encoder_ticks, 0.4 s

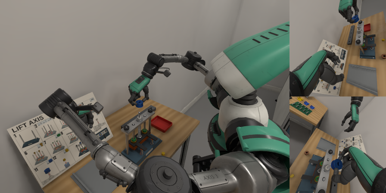R joints 115 54 -84 116 97 -67 14, 463 -77 1061, 0 -1 -100, 63 78 -1, 19, tips 17 23 107, 17 69 108, 6 45 63, -10 42 56, -22 42 51. L joints 118 40 -98 68 129 -73 -50, 602 159 1066, 2 -1 -100, -25 97 -1, 40, tips 15 -20 124, 24 -74 125, 7 -75 125, -10 -40 66, -21 -39 59. Torso joints 213. Base. Camera 272 554 1498, 22 -83 -51, -97 -26 1
3351,2663,1087,3370,3154,1291,2209,19,17,23,107,17,69,108,6,45,63,-10,42,56,-22,42,51,3391,2507,932,2820,3519,1213,1479,40,15,-20,124,24,-74,125,7,-75,125,-10,-40,66,-21,-39,59,213,0,0,2048

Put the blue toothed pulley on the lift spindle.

3338,2667,1081,3378,3136,1307,2213,3,18,32,103,18,59,104,6,45,63,-10,42,56,-21,41,52,3391,2508,932,2820,3519,1213,1479,40,15,-20,124,24,-74,125,7,-75,125,-10,-40,66,-21,-39,59,213,0,0,2048
